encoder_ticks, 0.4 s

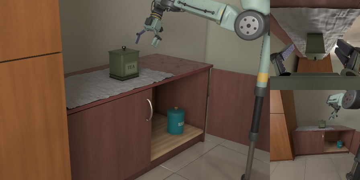R joints 34 105 109 61 90 105 45, 611 -492 666, 37 38 -85, -71 71 0, 120. Torso joints 418. Camera 663 1202 983, 0 -95 -32, -100 0 0
2440,3238,3286,2744,3069,3238,2556,120,418

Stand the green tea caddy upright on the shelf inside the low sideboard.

2429,3219,3328,2764,3105,3229,2547,120,418
